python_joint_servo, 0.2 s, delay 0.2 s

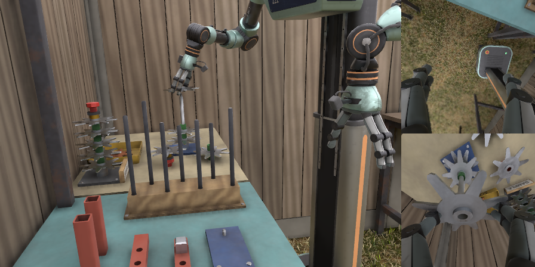R joints -22 49 131 25 -87 -23, 376 -388 272, 31 -21 -93, 61 79 3, 85, tips 0 -54 146, 12 45 147, -12 51 146. L joints -53 69 131 39 -62 134, 203 362 188, 0 0 -100, 0 -100 0, 126, tips 0 75 145, 12 -74 147, -12 -74 147. Torso joints 932. Base. Camera 755 866 422, -33 -91 -25, -93 36 -5
right.servo_j([-0.390, 0.851, 2.292, 0.432, -1.511, -0.395])
right.gripper.move(0.085)
right.move_thumb(0.000, -0.054, 0.146)
right.move_index(0.012, 0.045, 0.147)
right.move_middle(-0.012, 0.051, 0.146)
left.servo_j([-0.932, 1.205, 2.293, 0.682, -1.089, 2.340])
left.gripper.move(0.126)
left.move_thumb(0.000, 0.075, 0.145)
left.move_index(0.012, -0.074, 0.147)
left.move_middle(-0.012, -0.074, 0.147)
torso.move(0.932)
base.move(0.000, 0.000, 0.000)

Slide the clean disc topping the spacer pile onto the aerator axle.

right.servo_j([-0.398, 0.895, 2.271, 0.458, -1.476, -0.369])
right.gripper.move(0.070)
right.move_thumb(0.000, -0.026, 0.144)
right.move_index(0.012, 0.028, 0.145)
right.move_middle(-0.012, 0.028, 0.145)
left.servo_j([-0.933, 1.205, 2.293, 0.681, -1.088, 2.341])
